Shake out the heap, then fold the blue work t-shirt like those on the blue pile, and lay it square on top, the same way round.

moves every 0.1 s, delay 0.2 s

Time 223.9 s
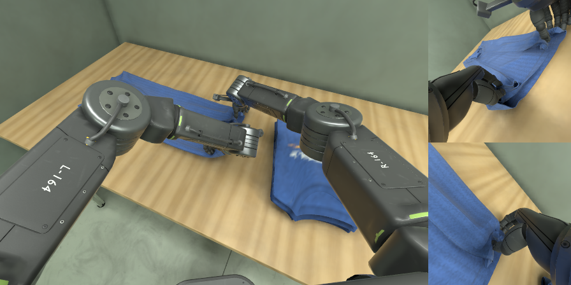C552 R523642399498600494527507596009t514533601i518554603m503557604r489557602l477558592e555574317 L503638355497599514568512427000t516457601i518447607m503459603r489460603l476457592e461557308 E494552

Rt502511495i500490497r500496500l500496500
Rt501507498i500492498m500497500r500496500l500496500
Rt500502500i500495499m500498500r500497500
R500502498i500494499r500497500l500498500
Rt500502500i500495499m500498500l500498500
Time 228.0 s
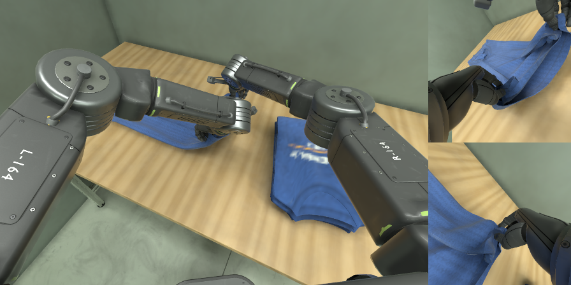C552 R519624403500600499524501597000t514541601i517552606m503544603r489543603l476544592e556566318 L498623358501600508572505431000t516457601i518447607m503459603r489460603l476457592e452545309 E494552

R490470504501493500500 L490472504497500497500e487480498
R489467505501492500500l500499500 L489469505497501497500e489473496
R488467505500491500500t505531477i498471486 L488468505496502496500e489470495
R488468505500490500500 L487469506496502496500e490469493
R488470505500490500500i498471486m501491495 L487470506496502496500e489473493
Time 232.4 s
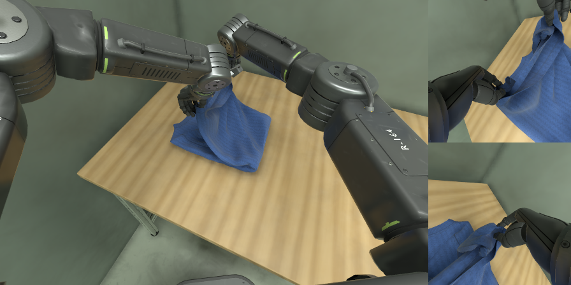C552 R511602408500600500500500600000t515541602i519552607m502541603r489540603l476542592e551556319 L490602362511599499569492428000t516457601i518447607m503459603r489460602l476457592e442528305 E494552

hold
hold
hold
hold
hold
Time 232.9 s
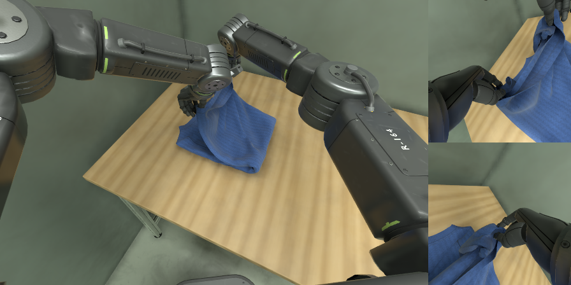C552 R511602408500600500500500600000t515541602i519552607m502541603r489540603l476542592e551556320 L490602362510599499569493428000t516457601i518447607m503459603r489460602l476457592e442528305 E494552

hold
hold
R501499498
hold
hold
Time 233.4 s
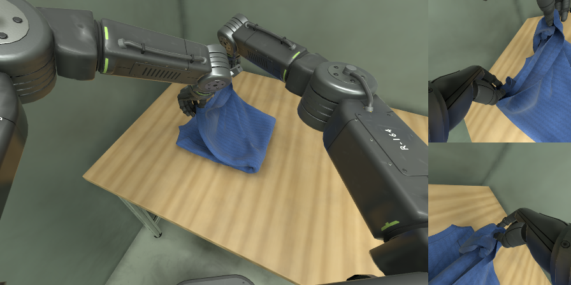C552 R511602408500600500500500600000t515541602i519552607m502541603r489540603l476542592e551556320 L490602362510599499569492428000t516457601i518447607m503459603r489460602l476457592e442528305 E494552

hold
hold
R504494496 L504494497499501499500
R509488494 L508488495499502497500
R516480491 L515480493498504495500e501491497
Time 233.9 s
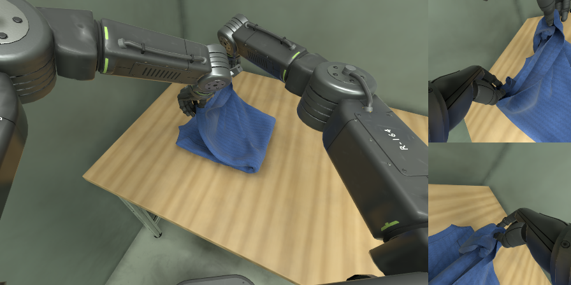C552 R511602408500600500500500600000t515541602i519552607m502541603r489540603l476542592e551556320 L490602362510599499569492428000t516457601i518447607m503459603r489460602l476457592e442528305 E494552

R522474489 L520475490497506493500e504483494
R527469487 L526470488495507492500e506483494
R532467485 L530468486495508491500e505486495
R535468483 L533469485494508491500e505492497
R536469483499501500500 L535471484494508491500e508493497
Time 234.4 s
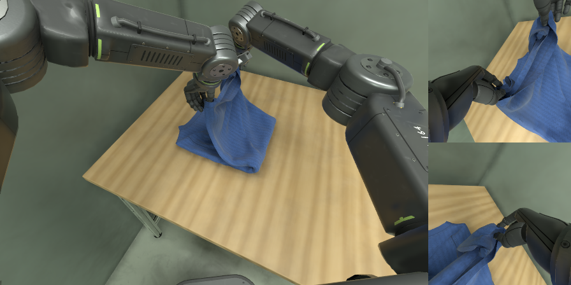C552 R520592404500600501500499600000t515541602i519552607m502541603r489540603l476542592e564552319 L499592358519598493562483423000t516457601i518447607m503459603r489460602l476457592e443522303 E494552

R538471482499502500500 L536473483494508491500e513490496
R539472481499503500500 L538473482494508491500e517489495
R541473480500503500500e536484485 L539474482494507492500e517495498
R541475479500503500500e536482483 L541476480493507492500e515507503
R542479479499503500500e535479481 L541480481493507492500e515515506
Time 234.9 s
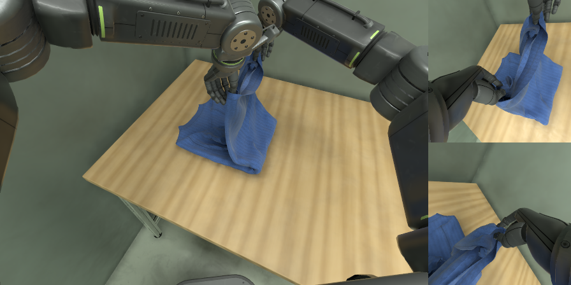C552 R534581398500600501503499600000t515541602i519552607m502541603r489540603l476542592e578548315 L513581352529594483551470419000t517457601i518447607m503459602r489460602l476457592e447518302 E494552

R542484479499503500500e534484479 L541485480494507492500e518515506
R543490479499503500500e533491478 L541491480495505494500e524511502
R544494479e533498477 L542496479497503496500
R545498478e532504477 L543499479
R545501479e531504475 L543501479
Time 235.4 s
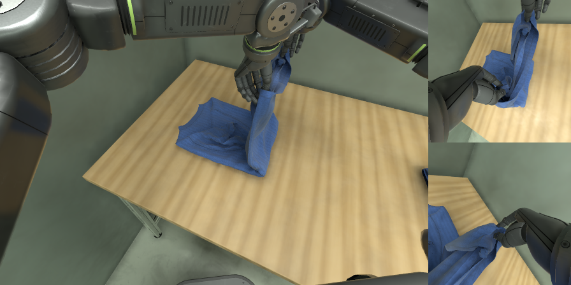C552 R553574389500600501507499600000t515541602i519552607m502541603r489540603l476542592e596541305 L532574343536589472540458418000t517457601i518447607m504459602r489460602l476457592e457521302 E494552

R542504480 L541504480
R537506481 L537506481
R530506484 L530506484
R523505488 L523505487
R514503492 L513503492
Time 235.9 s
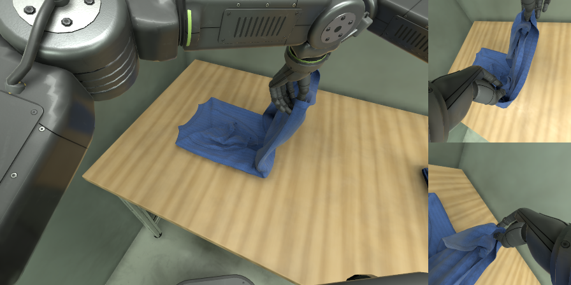C552 R569576382500600500507500600000t515541602i519552607m502541603r489540603l476542592e606542296 L547576337536589471540458418000t517457601i518447607m504459602r489460602l476457592e468523301 E494552

hold
L500500498
hold
hold
hold
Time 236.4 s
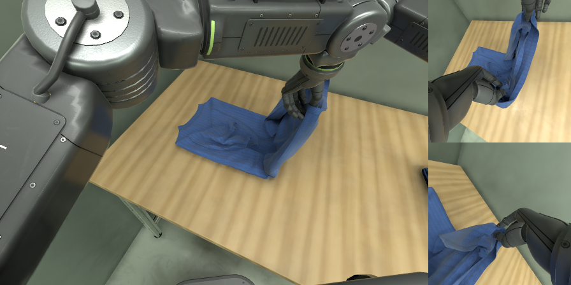C552 R574577380500600500507500600000t515541602i519552607m502541603r489540603l476542592e610544292 L552577334536589472540458418000t517457601i518447607m504459602r489460602l476457592e474525299 E494552

hold
hold
R498499500
hold
hold
hold
